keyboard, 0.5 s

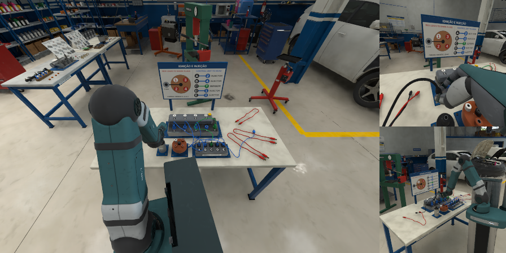R -209 630 596, -47 75 46, 58 -12 80, 2, tips 15 35 124, 16 58 125, 7 45 63. Base. Head -103 45. Camera 1628, 0 71 71, 100 0 0

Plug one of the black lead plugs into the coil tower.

> d13 r10 s20 e7 j8 x2 thumb -1 -6 3 index -2 7 4 middle 0 1 -1
